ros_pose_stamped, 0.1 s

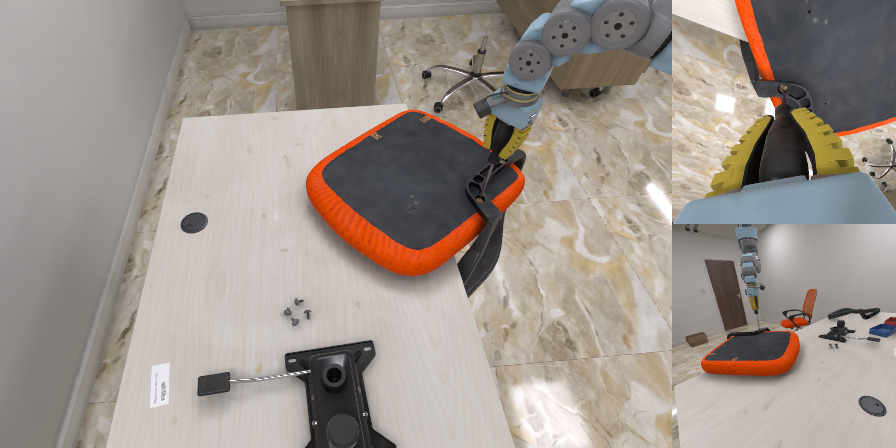R 794 -67 250, 0 -1 -100, 88 -47 1, 17. Base. Camera 839 695 854, 26 -57 -78, -92 -39 -2
pose: {position: {x: 0.7940, y: -0.0675, z: 0.2503}, orientation: {x: 0.858, y: 0.513, z: 0.000, w: 0.005}}
gripper: {position: 0.0173}
base: {forward: 0.0000, left: 0.0000, turn_left: 0.000}

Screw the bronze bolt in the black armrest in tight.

pose: {position: {x: 0.7933, y: -0.0687, z: 0.2503}, orientation: {x: 0.747, y: 0.664, z: 0.002, w: 0.000}}
gripper: {position: 0.0043}
base: {forward: 0.0001, left: 0.0001, turn_left: 0.000}
